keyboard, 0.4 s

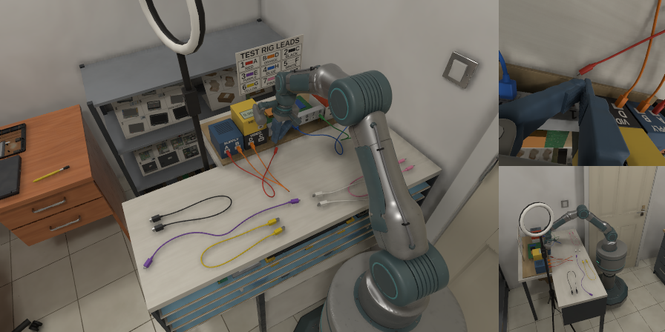R 56 820 906, -17 99 1, -89 -15 -43, 0. Base. Camera 873, -4 73 68, 100 6 0

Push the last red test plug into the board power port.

> a3 w4 k1 j4
